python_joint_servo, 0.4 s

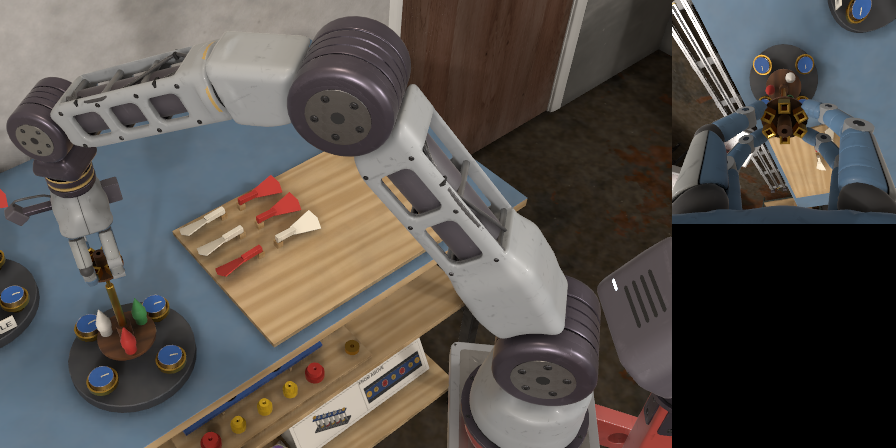R joints 8 32 82 0 67 53, 894 -84 1042, -3 0 -100, 49 -87 -1, 38, tips 19 -26 146, 18 28 146, -18 28 146, -18 -27 146. Torso joints 390. Camera 484 620 1906, 8 -68 -73, -99 -12 0
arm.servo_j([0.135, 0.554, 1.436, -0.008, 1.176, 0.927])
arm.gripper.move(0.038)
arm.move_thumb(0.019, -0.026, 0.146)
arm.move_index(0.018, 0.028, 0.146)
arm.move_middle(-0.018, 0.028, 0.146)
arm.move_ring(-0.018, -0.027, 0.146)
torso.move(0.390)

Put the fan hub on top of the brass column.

arm.servo_j([0.136, 0.566, 1.496, -0.008, 1.101, 0.927])
arm.gripper.move(0.023)
arm.move_thumb(0.018, -0.013, 0.142)
arm.move_index(0.018, 0.008, 0.140)
arm.move_middle(-0.018, 0.008, 0.140)
arm.move_ring(-0.018, -0.008, 0.140)
